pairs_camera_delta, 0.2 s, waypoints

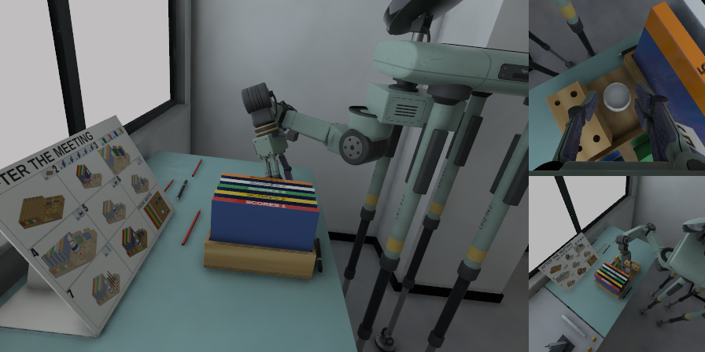R 55 25 856, 30 94 15, -53 30 -79, 56. Base. Camera 1269, 10 -91 -41

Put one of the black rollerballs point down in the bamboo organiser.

position x=+1 y=-7 z=-3 rotation rx=-0.3 ry=+0.4 rz=-0.1 | base forward=+0 left=+0 turn_left=+0.0
